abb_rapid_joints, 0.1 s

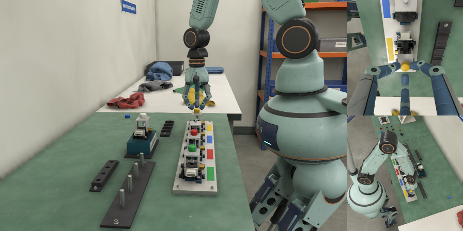R joints 35 20 136 14 19 -4, 252 -193 90, -1 1 -100, 71 -70 -1, 25, tips 0 -20 146, 18 10 146, -18 10 146. Torso joints 278. Base. Camera 502 892 364, -14 -95 -27, -99 15 -2
MoveAbsJ [35.2,19.8,136.3,14.4,18.5,-4.2], vmax, fine, tool0;
g_MoveTo 25.1;
Set_thumb [0.0,-20.0,146.3];
Set_index [18.3,10.5,146.1];
Set_middle [-17.7,10.4,146.4];
Set_torso [278.0];
Set_base [0.0,0.0,0.0];

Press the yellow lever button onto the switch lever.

MoveAbsJ [35.2,19.5,136.1,14.0,19.0,-3.8], vmax, fine, tool0;
g_MoveTo 18.6;
Set_thumb [0.0,-16.1,146.3];
Set_index [15.4,8.6,146.1];
Set_middle [-13.8,8.4,146.4];
Set_base [-0.2,0.2,0.0];
